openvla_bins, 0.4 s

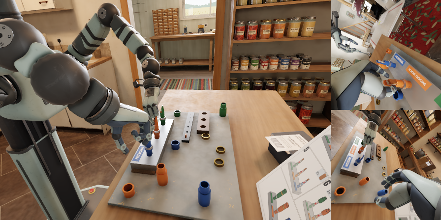R -68 75 398, 6 88 47, 74 -36 57, 31, tips 12 18 104, 20 61 105, 5 62 105, -9 34 55. L -43 35 687, 26 90 36, 21 -42 88, 15, tips 13 -20 104, 13 -59 106, 6 -37 59, -8 -34 55. Base. Camera 460, -8 -89 -45

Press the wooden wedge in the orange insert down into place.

128 128 128 128 128 128 99 128 128 128 128 128 128 128 128 128 128 128 128 126 120 123 128 128 128 47 128 128 128 128 128 128 128 128 130 128 128 128 128 128 128
